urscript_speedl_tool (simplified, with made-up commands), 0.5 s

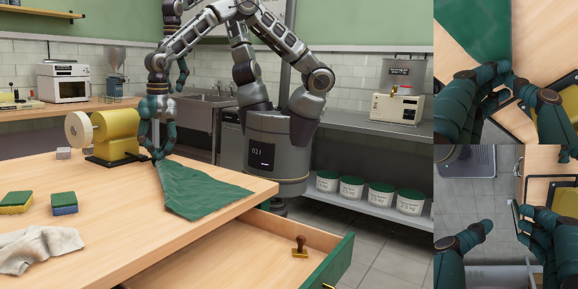R -206 135 1645, 0 100 0, -63 0 -78, 56, tips 0 -44 232, 37 41 235, 0 41 235, -37 41 235. L -219 368 1326, 1 100 -1, -98 1 -21, 0, tips 0 13 232, 37 0 232, 0 -14 236, -37 0 233. Camera 1308, 1 24 97, 100 -4 0

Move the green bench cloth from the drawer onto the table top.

right: speedl(in_tool([0.000, 0.000, 0.000, 0.00, 0.00, 0.00]), a=5)
right: rq_move(184)
right: set_thumb([0.000, 0.000, 0.000])
right: set_index([0.000, 0.000, 0.000])
right: set_middle([0.000, 0.000, 0.000])
right: set_ring([0.000, 0.000, 0.000])
left: speedl(in_tool([-0.039, -0.004, 0.036, 0.00, -0.01, 0.02]), a=5)
left: rq_move(255)
left: set_thumb([0.000, 0.000, 0.000])
left: set_index([0.000, 0.000, 0.000])
left: set_middle([0.000, 0.000, 0.000])
left: set_ring([0.000, 0.000, 0.000])
